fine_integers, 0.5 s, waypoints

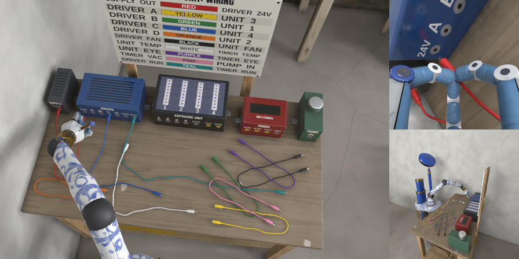R 684 334 51, 72 3 -70, -70 -3 -72, 1, tips 0 -7 130, 9 4 133, -9 4 133. Base. Camera 62 -193 1478, 41 5 -91, 12 -99 0
68382,33368,5065,-17815,17093,-7237,121,0,-668,12987,880,391,13276,-878,366,13294,0,0,0

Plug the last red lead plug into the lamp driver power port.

68489,33165,5104,-17746,16997,-7222,0,0,-327,12767,-254,-119,12392,290,-149,12430,13,2,-4
